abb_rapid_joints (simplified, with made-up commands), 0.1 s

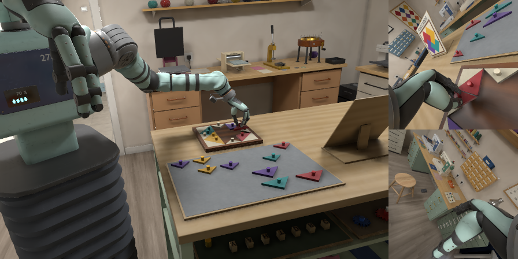R joints 122 48 -92 94 -116 87 -131, 503 -43 443, 0 0 -100, 100 0 0, 81, tips 13 -10 103, 18 89 104, 3 90 105. L joints -42 39 52 81 94 -63 -17, 58 718 57, 0 0 -100, -87 -49 0, 4, tips 12 -28 104, 20 -45 106, 5 -44 104. Torso joints 367. Base. Camera 829 -135 522, -73 57 -39, 64 77 -6
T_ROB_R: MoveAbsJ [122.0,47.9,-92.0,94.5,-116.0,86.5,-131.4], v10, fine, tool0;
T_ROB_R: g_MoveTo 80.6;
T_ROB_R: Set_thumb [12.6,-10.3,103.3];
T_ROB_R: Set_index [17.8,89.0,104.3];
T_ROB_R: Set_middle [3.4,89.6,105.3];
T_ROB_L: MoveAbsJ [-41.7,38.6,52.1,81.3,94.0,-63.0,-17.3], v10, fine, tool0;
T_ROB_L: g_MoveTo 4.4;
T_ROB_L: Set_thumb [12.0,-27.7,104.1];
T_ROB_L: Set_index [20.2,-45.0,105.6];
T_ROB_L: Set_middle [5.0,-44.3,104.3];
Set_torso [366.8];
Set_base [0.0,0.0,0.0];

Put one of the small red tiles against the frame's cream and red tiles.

T_ROB_L: MoveAbsJ [-40.7,38.1,51.3,80.3,91.7,-61.4,-16.1], v50, fine, tool0;
T_ROB_L: g_MoveTo 0.0;
T_ROB_L: Set_thumb [12.2,-30.8,103.3];
T_ROB_L: Set_index [20.0,-41.9,104.8];
T_ROB_L: Set_middle [4.9,-43.2,104.0];
